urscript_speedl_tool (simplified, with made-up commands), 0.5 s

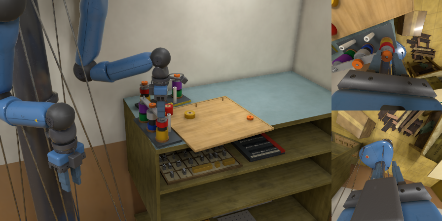R -287 686 876, 0 100 0, -58 0 -81, 30. L -25 670 1296, 0 100 0, -4 0 -100, 32. Base. Camera 808, -1 46 89, 100 1 0

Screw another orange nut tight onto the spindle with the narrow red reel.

right: speedl(in_tool([0.000, 0.000, 0.000, 0.00, 0.00, 0.00]), a=5)
right: rq_move(173)
left: speedl(in_tool([0.000, -0.001, 0.001, 0.00, 0.00, 0.00]), a=5)
left: rq_move(151)
set_base([0.000, 0.000, 0.000])
